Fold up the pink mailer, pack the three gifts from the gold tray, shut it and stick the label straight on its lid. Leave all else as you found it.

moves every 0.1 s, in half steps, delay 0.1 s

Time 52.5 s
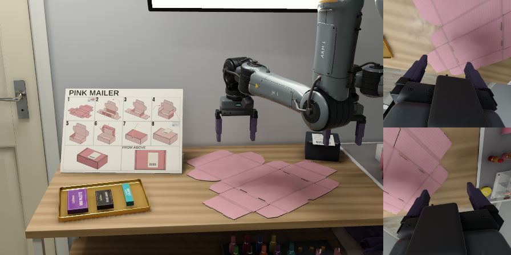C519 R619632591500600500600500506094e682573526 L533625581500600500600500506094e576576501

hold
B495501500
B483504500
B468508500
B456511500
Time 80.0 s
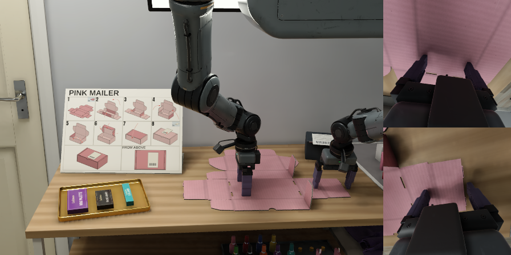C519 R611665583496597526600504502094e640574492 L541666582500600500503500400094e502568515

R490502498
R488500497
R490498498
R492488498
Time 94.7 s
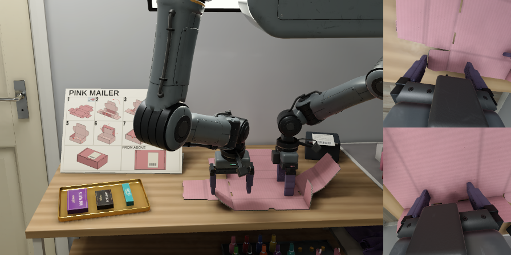C519 R574666582500600500497500600093e623564528 L529655556501597526600499503094e485574468

L480496501501500480500
L462508498501500474500
L460518496501500474500
L474530495501500478500
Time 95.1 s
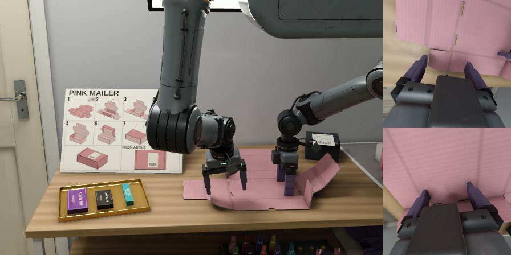C519 R574666582500600500497500600093e622564528 L523656556517595526598482503094e493573459

L492538498501500484500
L510526498500500492500
L522508499
L522490499
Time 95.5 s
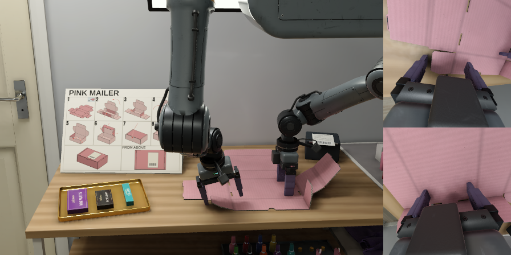C519 R574666582500600500497500600093e622564528 L525661556524593527597474502094e496574461

L518474499500500500500
L522460499
L532456499
L542460500
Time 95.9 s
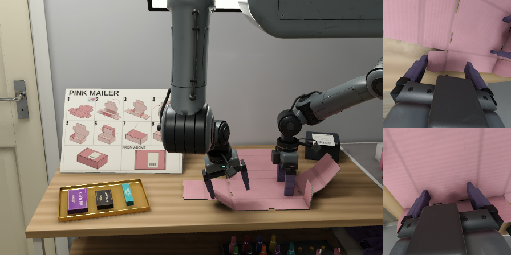C519 R574666582500600500497500600093e622564528 L530654556524593527597474502094e498574459

L552470498
L562486499
L566502501
L566522501
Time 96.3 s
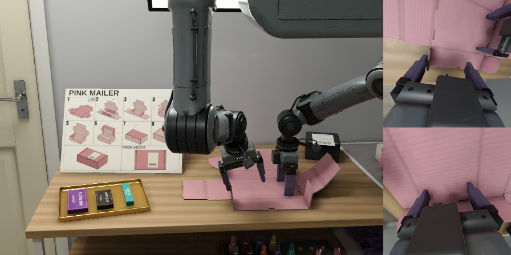C519 R574666582500600500497500600093e622564528 L545651557524593527597474502094e499574460

L560540499
L544546498
L526540499
L512526499
